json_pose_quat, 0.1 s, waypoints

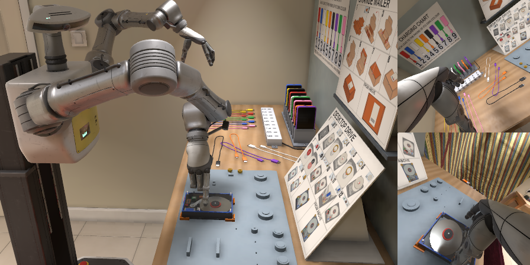R 530 -171 79, 9 2 -100, 0 -100 -2, 68, tips 9 -7 134, 16 108 135, 6 47 81, -11 44 71. L 451 419 335, 0 0 -100, -100 0 0, 104, tips 9 10 133, 25 -112 135, 6 -113 135, -11 -113 131. Base. Camera 605 -1133 662, -9 92 -38, 100 9 -2
{"right": {"position": [0.530, -0.171, 0.079], "rotation": [0.012, -0.999, 0.000, -0.045], "gripper": 0.068, "thumb": [0.009, -0.007, 0.134], "index": [0.016, 0.108, 0.135], "middle": [0.006, 0.047, 0.081], "ring": [-0.011, 0.044, 0.071]}, "left": {"position": [0.451, 0.419, 0.335], "rotation": [0.000, -0.707, 0.707, -0.002], "gripper": 0.104, "thumb": [0.009, 0.010, 0.133], "index": [0.025, -0.112, 0.135], "middle": [0.006, -0.113, 0.135], "ring": [-0.011, -0.113, 0.131]}, "base": [0.000, 0.000, 0.000]}

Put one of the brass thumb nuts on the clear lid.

{"right": {"position": [0.529, -0.164, 0.080], "rotation": [0.012, -0.998, -0.056, -0.040], "gripper": 0.054, "thumb": [0.011, 0.004, 0.134], "index": [0.016, 0.096, 0.136]}, "left": {"position": [0.451, 0.420, 0.335], "rotation": [0.000, -0.707, 0.707, -0.001]}, "base": [0.000, -0.001, 0.000]}
